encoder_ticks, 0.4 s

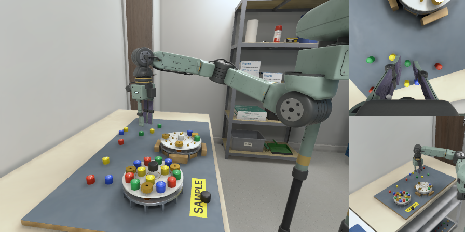R joints 56 103 -82 90 -76 98 57, 756 -89 83, -1 1 -100, 36 93 0, 28. Torso joints 618. Base. Camera 542 596 315, 13 -95 -28, -99 -14 2
2687,3223,1112,3074,1184,3161,2696,28,618,0,0,2048

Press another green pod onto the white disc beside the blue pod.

2672,3204,1088,3050,1153,3136,2668,28,618,0,0,2048
